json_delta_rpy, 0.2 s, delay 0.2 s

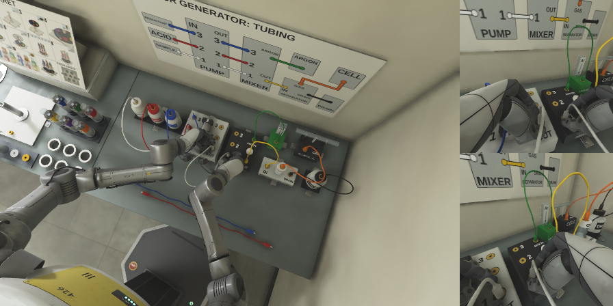R 630 -25 66, 37 41 -83, 74 -67 0, 14, tips 15 29 134, 17 72 136, 7 47 80, -11 44 71. L 621 55 80, 10 -56 -82, -98 -17 -1, 14, tips 15 -29 134, 16 -72 136, 7 -47 80, -11 -44 71. Base. Camera 399 -164 1231, 20 12 -97, 50 -87 0

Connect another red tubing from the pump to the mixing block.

{"right": {"position": {"x": -2.2, "y": -2.5, "z": 4.7}}, "left": {"position": {"x": -0.5, "y": 3.0, "z": 4.6}}}
